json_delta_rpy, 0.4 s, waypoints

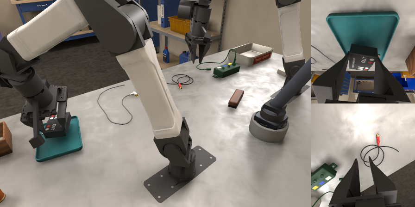R 348 -58 113, 5 14 -99, 49 86 15, 26. L 376 516 56, 38 -21 -90, 50 87 1, 59. Camera -179 548 437, 67 -49 -56, -61 -79 -4

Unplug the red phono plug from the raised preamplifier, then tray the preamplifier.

{"right": {"position": {"x": 0.7, "y": 0.1, "z": -0.1}, "rotation": {"roll": 0.0, "pitch": -0.2, "yaw": -0.1}}, "left": {"position": {"x": -7.1, "y": -2.1, "z": -18.5}, "rotation": {"roll": -1.0, "pitch": 1.8, "yaw": 1.6}, "grip": 0.66}}
